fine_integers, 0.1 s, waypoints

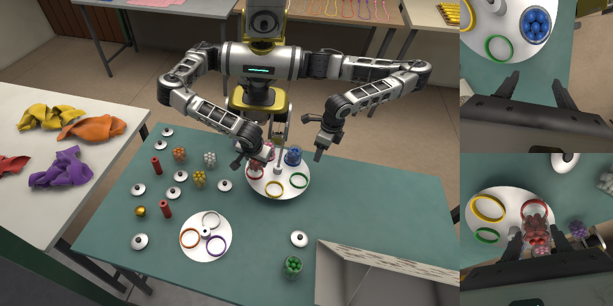R 388 34 119, -32 12 -94, -34 -94 0, 55. L 320 260 131, 0 1 -100, -90 43 0, 68. Base. Camera 967 53 832, -64 -13 -76, -18 98 -2
38835,3383,11938,-29898,5172,5307,5522,32001,26037,13137,-16796,26494,122,6751,0,0,0

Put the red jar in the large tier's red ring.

38807,3322,10685,-29872,5281,5342,4936,31996,26026,13143,-16813,26549,24,6751,-8,-1,1
